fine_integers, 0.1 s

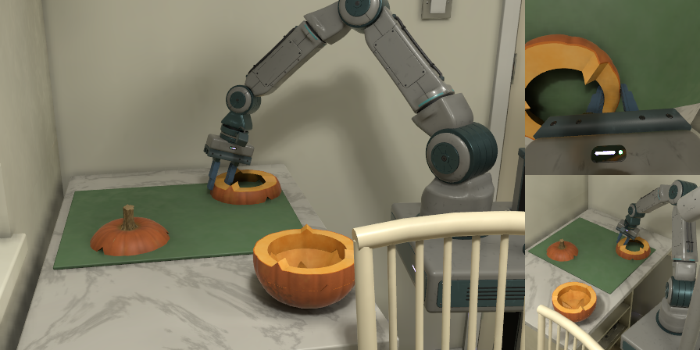R 577 -235 30, 30 10 -95, 91 29 31, 30. Base. Camera 501 1266 588, -2 -94 -33, -100 2 0
57708,-23547,2983,17300,23697,3808,2966,0,0,0

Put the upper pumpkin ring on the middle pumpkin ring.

57717,-23549,3273,17302,23717,3759,0,-2,-1,-1
